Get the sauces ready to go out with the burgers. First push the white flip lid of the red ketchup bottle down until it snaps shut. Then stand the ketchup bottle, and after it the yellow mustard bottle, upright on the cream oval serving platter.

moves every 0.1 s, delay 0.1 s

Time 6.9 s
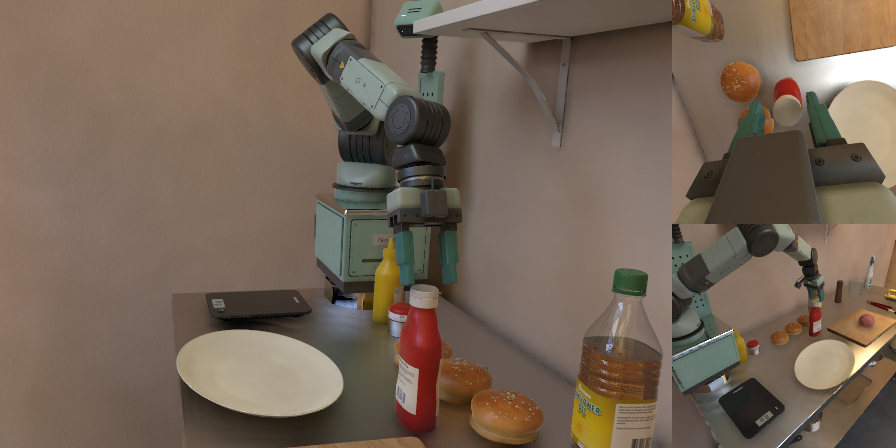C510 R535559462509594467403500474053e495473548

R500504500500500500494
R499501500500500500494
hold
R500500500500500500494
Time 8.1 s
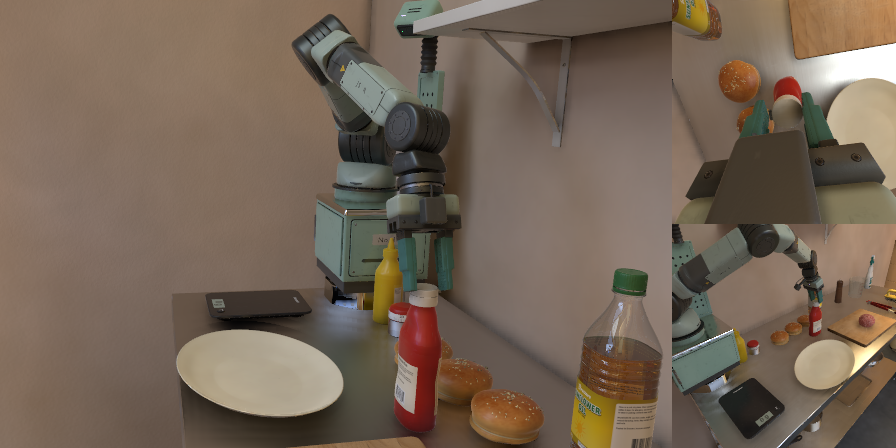C510 R535560462508594467403500475043e495473548

R497462501
R487461504e489484514
R475467508
R462481512
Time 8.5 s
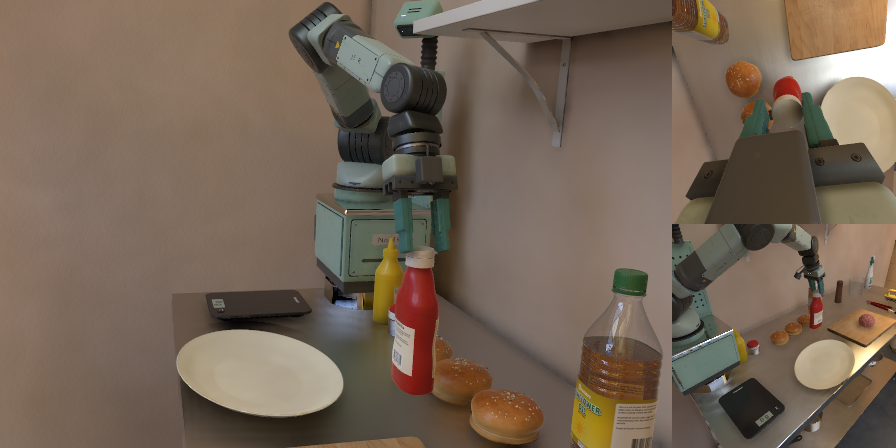C510 R531546463509594467403500475043e493467552

R455491515
R451497517
R451498517
R450499517
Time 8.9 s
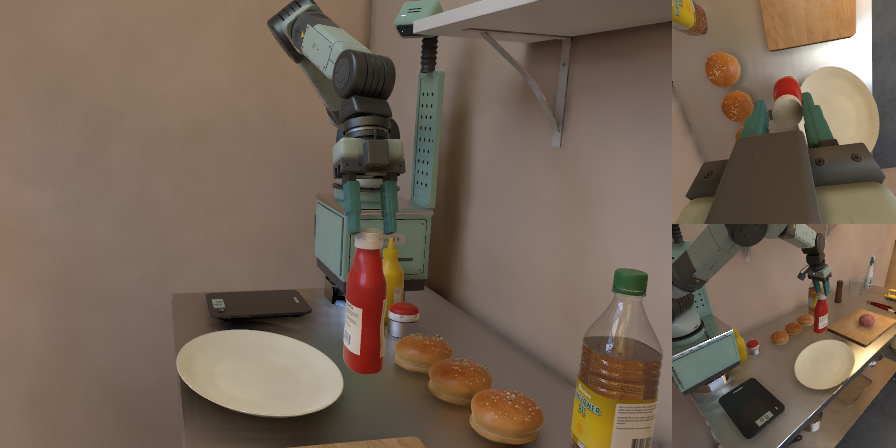C510 R512542470509594467403500474043e482463561

R449499516e470500523
R451499516
R453501516
R459506514
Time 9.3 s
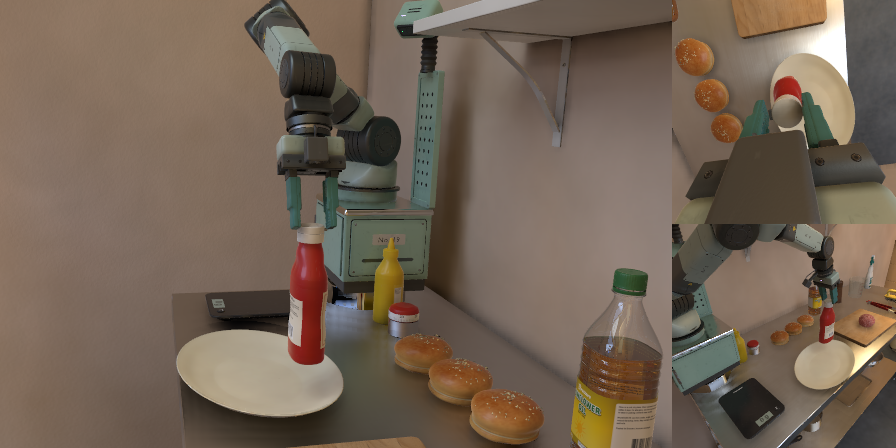C510 R491543477509594467403500474043e470462570

R468513510
R481518506
R491518504
R497511502
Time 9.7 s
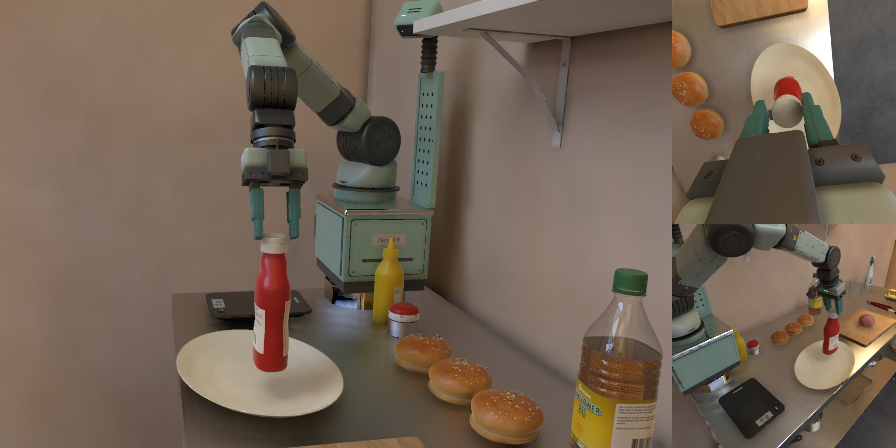C510 R480549480509594467403500474043e463465575

hold
hold
hold
hold
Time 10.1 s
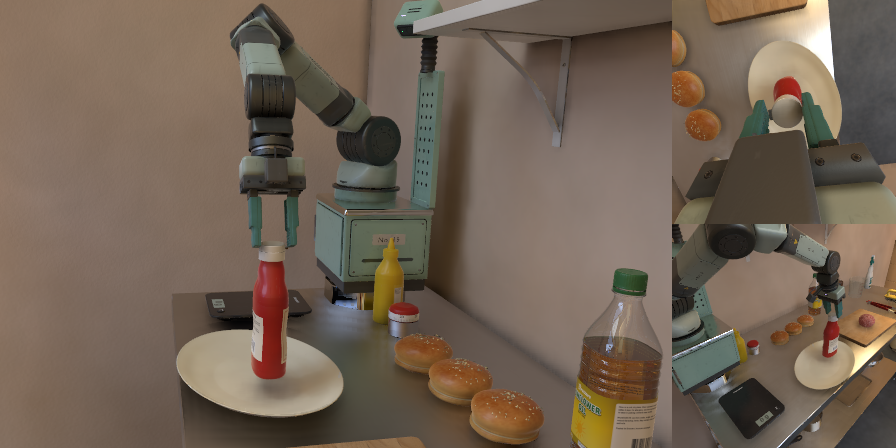C510 R479551481508594467403500474043e462466575

hold
R501498499
hold
hold
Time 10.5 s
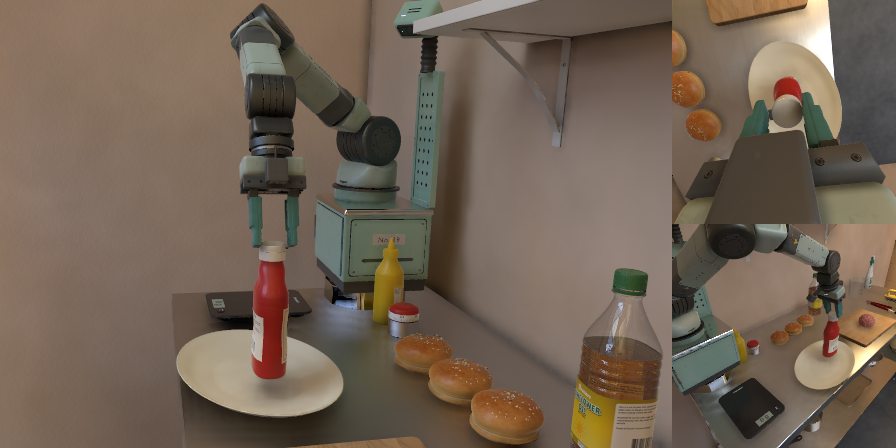C510 R479551480508594467403500474043e463466575

hold
R500505501
R500513500
R500515500
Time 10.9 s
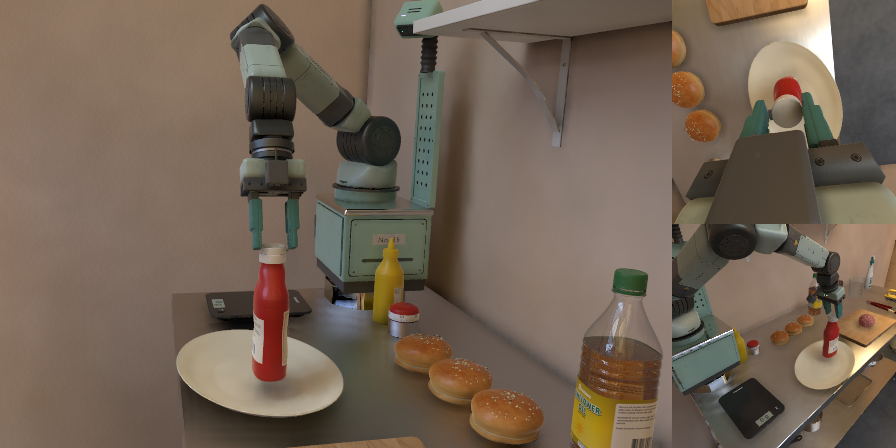C510 R479553481509594467403500475043e463466574

R500511500
R500509501
R500508501
hold
